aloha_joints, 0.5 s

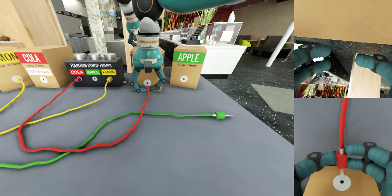R joints 103 35 -81 89 78 -78 -17, 518 0 784, 10 1 -99, -7 100 0, 9, tips 0 -15 130, 12 11 130, -12 10 131. L joints 111 33 -84 54 77 -44 -45, 781 14 906, 62 -26 -74, 21 96 -17, 32, tips 0 25 130, 12 -24 131, -12 -24 131. Torso joints 408. Base. Head 0 32. Camera 189 0 958, 85 0 -53, 0 -100 0
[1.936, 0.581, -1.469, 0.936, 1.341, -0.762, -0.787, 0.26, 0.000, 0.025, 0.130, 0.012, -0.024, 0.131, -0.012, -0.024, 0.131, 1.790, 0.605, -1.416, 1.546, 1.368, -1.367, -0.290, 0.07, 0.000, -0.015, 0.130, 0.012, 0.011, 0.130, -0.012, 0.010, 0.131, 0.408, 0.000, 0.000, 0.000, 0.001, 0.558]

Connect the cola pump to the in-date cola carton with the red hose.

[1.928, 0.605, -1.480, 0.995, 1.305, -0.758, -0.733, 0.26, 0.000, 0.025, 0.130, 0.012, -0.024, 0.131, -0.012, -0.024, 0.131, 1.791, 0.585, -1.409, 1.468, 1.378, -1.365, -0.340, 0.00, 0.000, 0.003, 0.117, 0.012, -0.007, 0.117, -0.012, -0.004, 0.123, 0.408, 0.000, 0.000, 0.000, 0.001, 0.558]
